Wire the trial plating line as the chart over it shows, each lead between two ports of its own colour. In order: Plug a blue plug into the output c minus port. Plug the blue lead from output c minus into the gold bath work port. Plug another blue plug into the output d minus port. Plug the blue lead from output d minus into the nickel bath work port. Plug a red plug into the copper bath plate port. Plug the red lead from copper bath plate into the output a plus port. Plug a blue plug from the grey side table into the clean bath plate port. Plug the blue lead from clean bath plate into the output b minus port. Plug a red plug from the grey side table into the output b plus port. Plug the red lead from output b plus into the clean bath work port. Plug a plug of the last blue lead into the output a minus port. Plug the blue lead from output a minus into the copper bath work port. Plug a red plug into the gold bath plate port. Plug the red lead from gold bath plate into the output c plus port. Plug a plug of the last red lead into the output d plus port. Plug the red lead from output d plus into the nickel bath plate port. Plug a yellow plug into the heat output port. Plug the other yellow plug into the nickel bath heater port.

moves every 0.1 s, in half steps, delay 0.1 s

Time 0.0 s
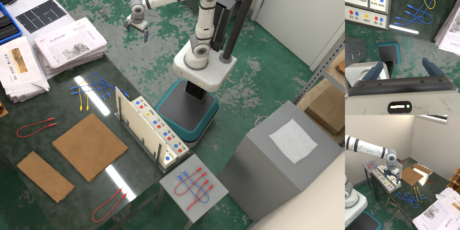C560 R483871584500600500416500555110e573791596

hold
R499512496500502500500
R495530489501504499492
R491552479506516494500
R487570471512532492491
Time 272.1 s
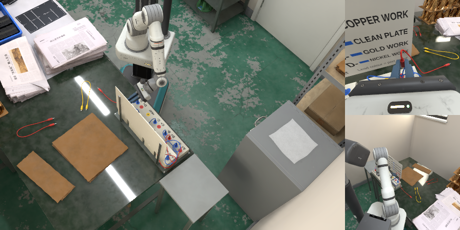C560 R474931504421545458453500588011e506824568

R506558499
R504530505
hold
hold
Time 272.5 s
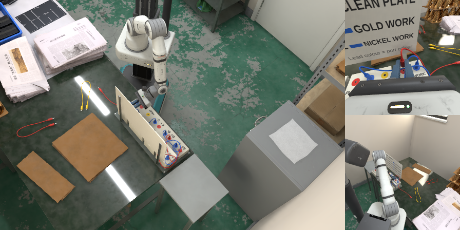C560 R475941504421542456451500587011e509830562

hold
R500502500497500504500
R499502498495498507500
R499504498495498507500
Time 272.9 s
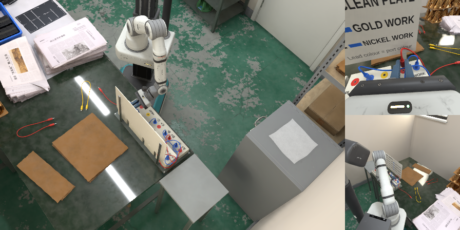C560 R475942504420540455451500587011e510831561

R497504499496500506500
hold
R500500500499500503500
hold
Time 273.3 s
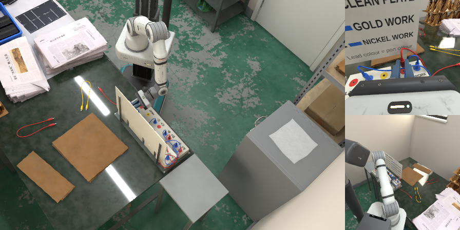C560 R475942503419536454451500587011e511833560

hold
R500506500
R501512502
R503514501
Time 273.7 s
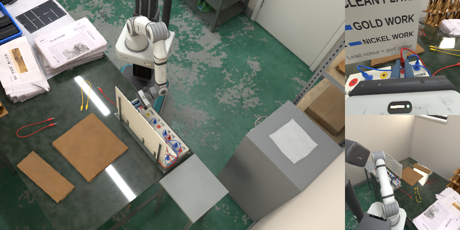C560 R475943504419536454451500587011e511834559

R502512499
R500510500
R500508500
R500506500
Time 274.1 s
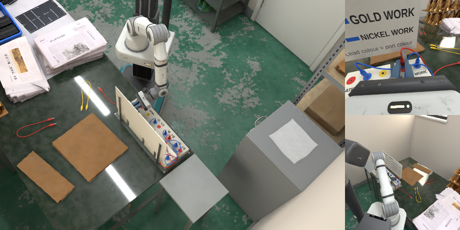C560 R475945504419536454451500587011e512835558

R500504500
hold
hold
hold
hold
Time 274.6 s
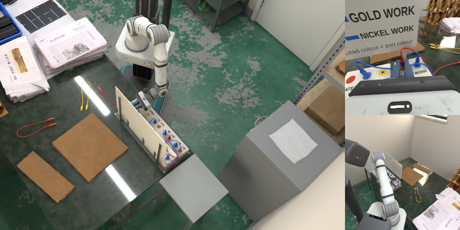C560 R475946504419536454451500587011e512836558

hold
R500500500
R500506500
R500510500
R500514500
R500518500
R500520500
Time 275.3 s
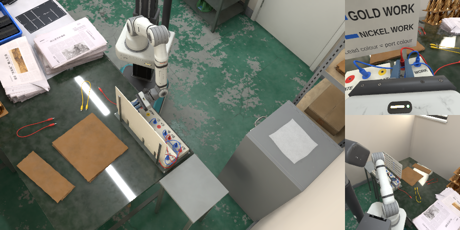C560 R475947504419535454451500587011e513837557

R500526500
R500526500
hold
R500514500
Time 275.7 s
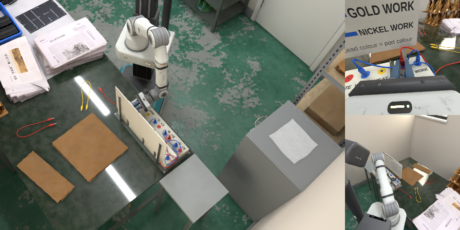C560 R475948504418533453451500587011e513839555

R500508500
R500506500
R500504500
hold
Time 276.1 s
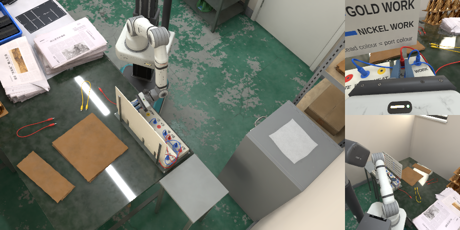C560 R475948504419535454451500587011e513838556

hold
R500502500501500497511
R501500502
R506492504
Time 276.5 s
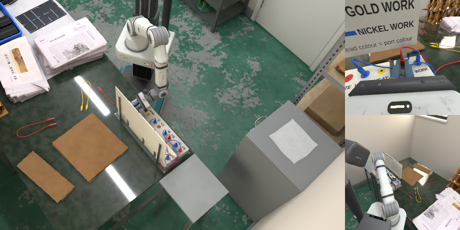C560 R475948504419536454451500587018e512838556

R510482506500500500500
R515472508
R516470510
R516472510
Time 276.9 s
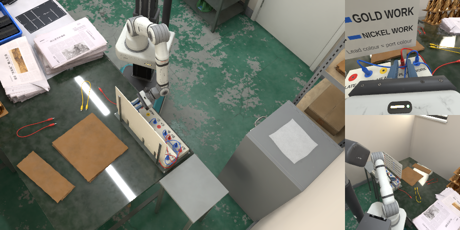C560 R478944505419536454451500587022e513834560

R512480507
R506490504
R503496501
hold
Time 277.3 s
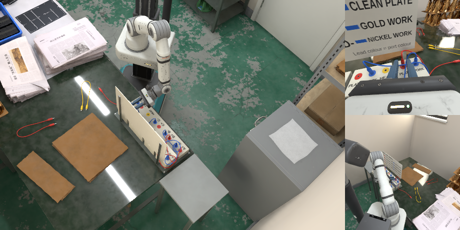C560 R480941506419536454451500587022e514832562

hold
R497502499500500500493
R495504498
R492510497
R491514495
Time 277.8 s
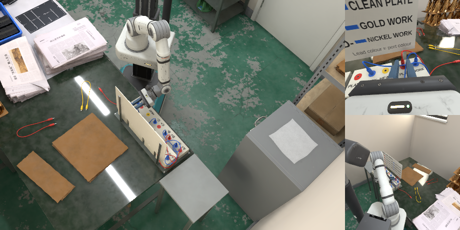C560 R479942506419536454451500587015e514832562

R488518493
R487518491499500503500
R488516493
R488514494
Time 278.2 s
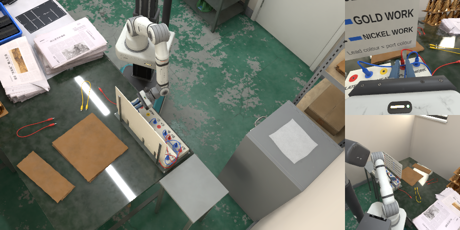C560 R476945504418535454451500587015e513836558

R492510497
R495506498
hold
hold
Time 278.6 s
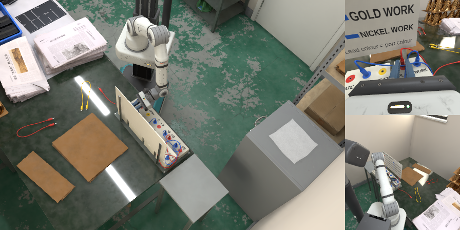C560 R476946504418535454451500587015e513837557

R496502497500500500493
R496502497500500500493
R497502499500500500492
R497502499500498500494
R497502499500498500494
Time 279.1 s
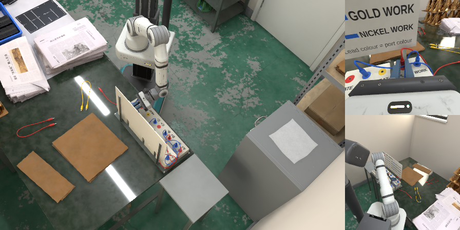C560 R475947504418535454451500587011e513837557

R497502499500500500494
hold
hold
hold
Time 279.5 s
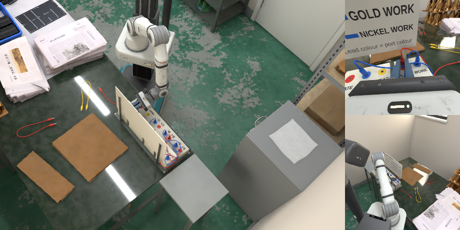C560 R475947504419535454451500587011e513837557

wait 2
R497506499
R497508499
R497514499
R497518499
R498522496
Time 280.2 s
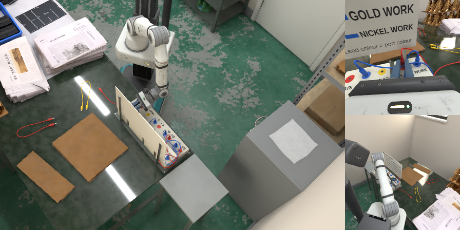C560 R475947504418534453451500587011e513838556

R496518497
hold
R496510497
R496504497
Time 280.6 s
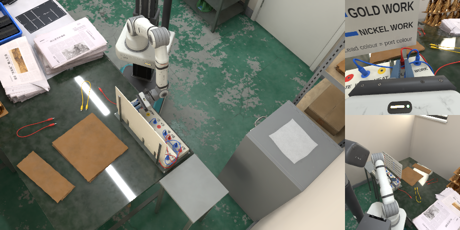C560 R475948504418533453451500587011e514839556

R496502497
R496500497
hold
hold
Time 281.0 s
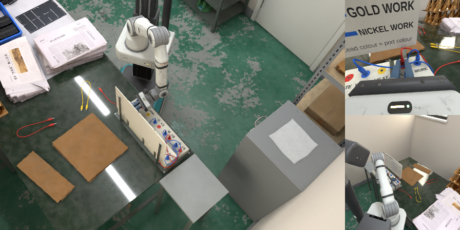C560 R475948504419535454451500587011e513838557

R496500497500500500511
hold
hold
R499500498
R500502500
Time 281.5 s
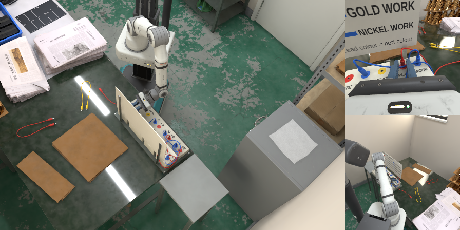C560 R475948504418535454451500587022e513838556

hold
R501496502
R507488505
R513478509
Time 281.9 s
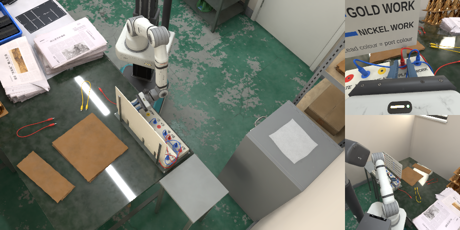C560 R476947504418535454451500587022e513837557

R518474509
R518472509
R515478508
R510484506
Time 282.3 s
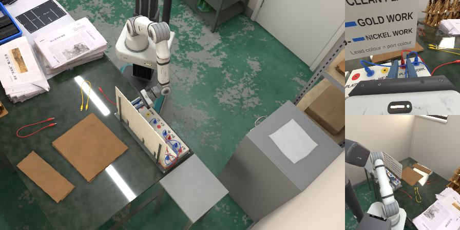C560 R479942506419535454451500587022e514833561

hold
hold
hold
R500500500500500500503
hold
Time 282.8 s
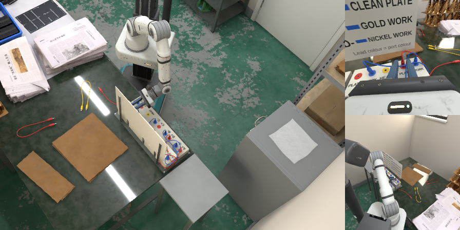C560 R480941506418535454451500587022e514832562

R506490504
R519474511
R532452520502498495500
R543430530506496486500
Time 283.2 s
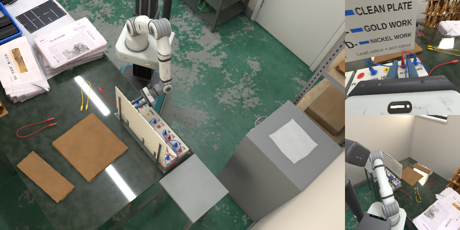C560 R483936508419536454450500587025e515828567

R543424539515492475500
R537434549525486464500
R530450552530480457500
R525458557532474456500
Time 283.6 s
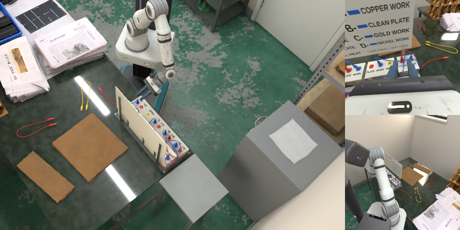C560 R491923517435560454442500582025e505809589

R523462558535472457500
R523464558536472460500
R523466556535472463500
R522468554536472465500
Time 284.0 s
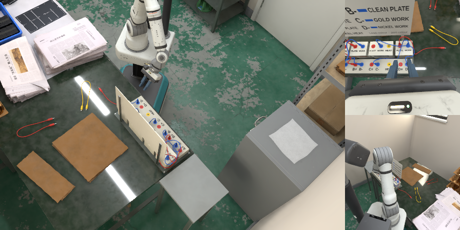C560 R496915529463585462427499569025e490800612

R517470554538474468500
R512472557539474470500
R497484559542472471500
R476498561544470472500
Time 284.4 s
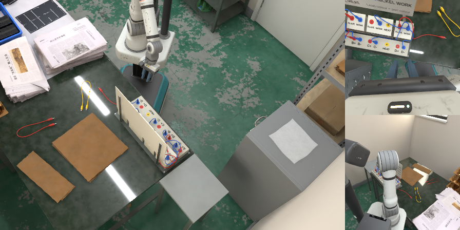C560 R498910541488598482415500553025e484798624

R448522549539464479500
R421548534525456488500
R402568523513452496500
R394574516504450500500
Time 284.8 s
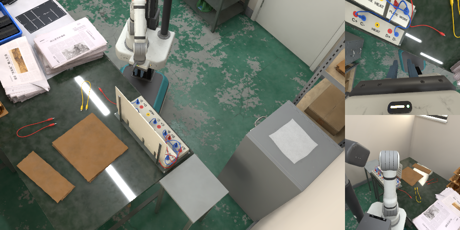C560 R483918548501600499404501526025e482798620

R395574513505448502503
R397572512510448502500
R401568510521452503500
R405564510533456504500
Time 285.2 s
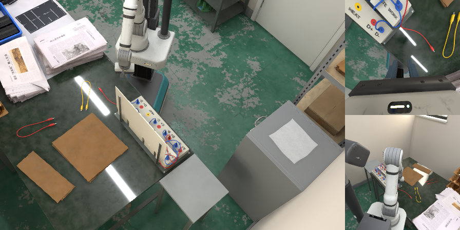C560 R463932551500600507400501491028e476801604

R410562510540456509500
R412560511542458513500
R412560511542458518500
R411560510541458520500
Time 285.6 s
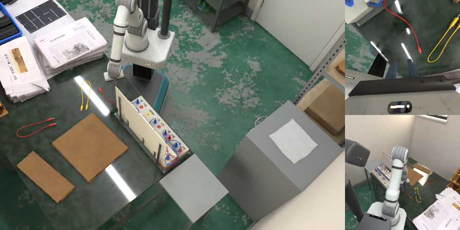C560 R445945553487594533407501462028e467811582

R411564510540460523500
R413570509538466524500
R430568507530476521500
R457560503518488514500
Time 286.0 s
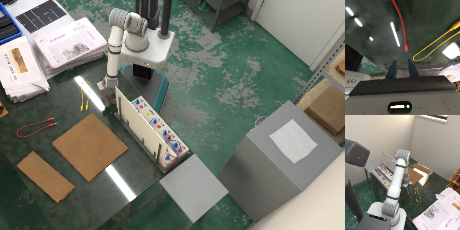C560 R428958555465580550419501442028e461827563

R480540501506494508500
R494520501
hold
R500500500
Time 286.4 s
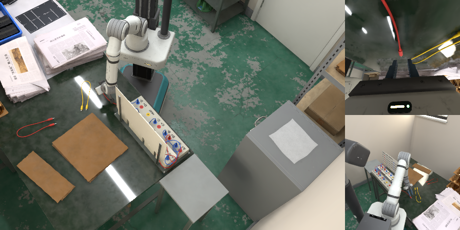C560 R426964555462577551420500440028e459832559

hold
R500506500501502502495
R503518501
R505530502
R504532503
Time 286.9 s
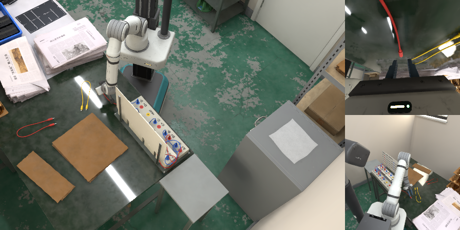C560 R426966555461576552420500440028e459835556

R501526502500502500500
R500520500
R500512500500500500500
hold
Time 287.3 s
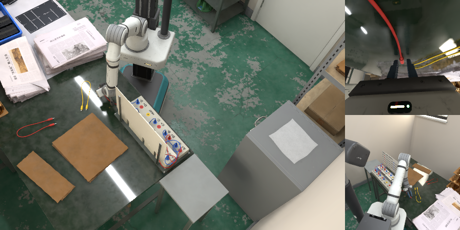C560 R426971555462576552419500441023e458838554

hold
hold
R500500500500500500477
hold
hold
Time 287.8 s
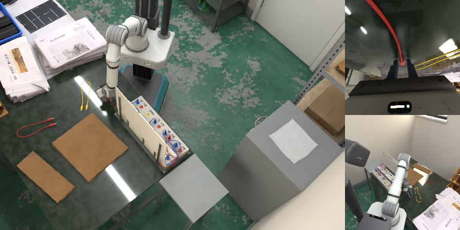C560 R426972555461576552420500441021e458838553

hold
hold
hold
R500494500
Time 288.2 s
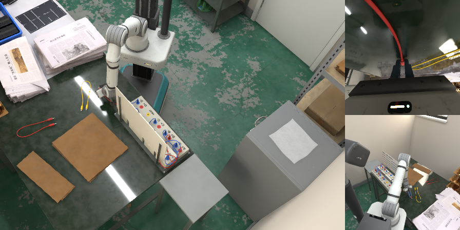C560 R426972555461576552419500441011e458838553

R500488500
R500478500
R501468502
R501464502
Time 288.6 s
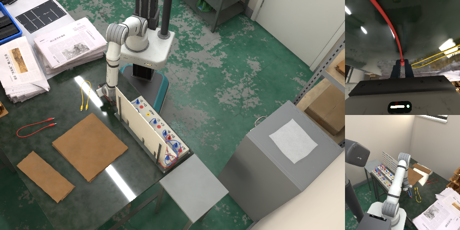C560 R426967555461576552420500441011e459835556

R501468502
R500478500
hold
R500496500
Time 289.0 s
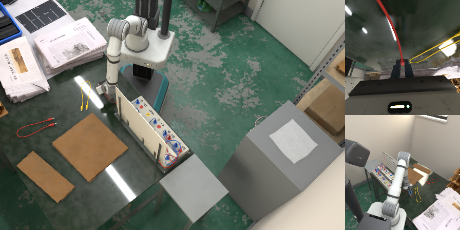C560 R427963556461576552420500441011e460831559

hold
hold
R503478501500502500500
R507454501496506497500
R512426506487520491500
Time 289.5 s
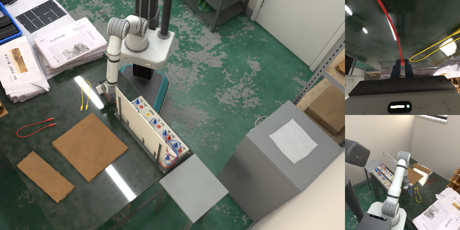C560 R427958555463577552419500442011e461828562

R514412506475532485500
R519404502468542484500
R528406498465546483500
R539412492463546487500
